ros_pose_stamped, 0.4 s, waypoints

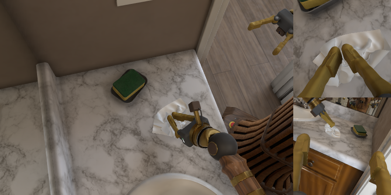R 351 -9 141, 45 89 -8, 89 -45 -1, 100. L 479 345 45, 71 -27 -65, -36 -93 0, 2. Camera 422 655 841, 19 -38 -91, -86 -50 3
right_pose: {position: {x: 0.3513, y: -0.0093, z: 0.1407}, orientation: {x: -0.626, y: -0.383, z: -0.577, w: 0.360}}
right_gripper: {position: 0.1000}
left_pose: {position: {x: 0.4793, y: 0.3447, z: 0.0450}, orientation: {x: 0.892, y: -0.167, z: 0.413, w: 0.076}}
left_gripper: {position: 0.0019}

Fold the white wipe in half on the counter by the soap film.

right_pose: {position: {x: 0.3513, y: -0.0092, z: 0.1408}, orientation: {x: -0.625, y: -0.383, z: -0.577, w: 0.360}}
left_pose: {position: {x: 0.4818, y: 0.3435, z: 0.0444}, orientation: {x: 0.892, y: -0.160, z: 0.415, w: 0.075}}
left_gripper: {position: 0.0054}
